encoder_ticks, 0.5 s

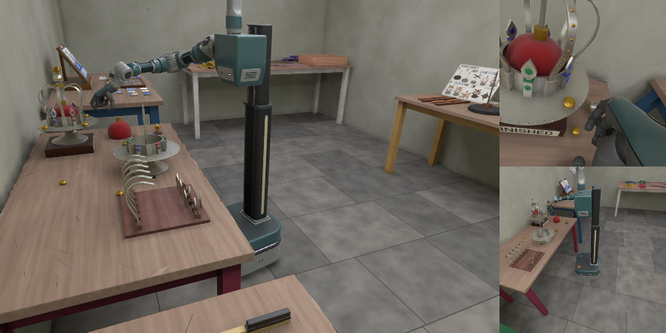R joints 36 69 -42 98 46 -59 68, 577 -381 874, 13 22 -97, 83 -56 -2, 23, tips 16 20 107, 16 73 108, 6 43 74, -10 40 66, -21 39 60. Torso joints 677. Base. Camera 910 1366 1308, -53 -75 -40, -82 57 3
2458,2827,1572,3167,2576,1373,2826,23,16,20,107,16,73,108,6,43,74,-10,40,66,-21,39,60,677,0,0,2048

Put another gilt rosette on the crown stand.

2498,2687,1535,2901,2517,1469,2791,23,16,20,107,17,73,108,6,44,73,-10,40,66,-21,39,60,677,0,0,2048
